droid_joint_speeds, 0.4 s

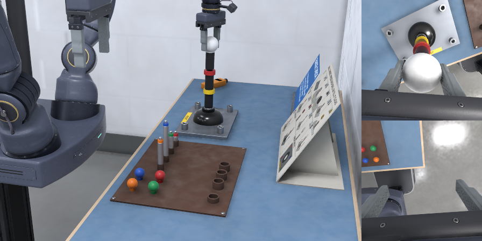R joints -6 2 -11 70 -20 106 -11, 366 -375 1229, 0 0 -100, 0 -100 0, 110. L joints 20 19 -3 75 -18 79 -49, 451 452 1059, 0 0 -100, -48 -88 0, 56. Torso joints 500. Base. Camera 774 -1291 1482, -22 90 -37, 97 24 1

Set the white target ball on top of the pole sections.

[0.00, 0.00, 0.00, 0.00, 0.00, 0.00, 0.00, 0.00, 0.01, 0.01, 0.00, 0.03, 0.00, -0.05, 0.00, 0.58, 0.000, 0.000, 0.000, 0.000]
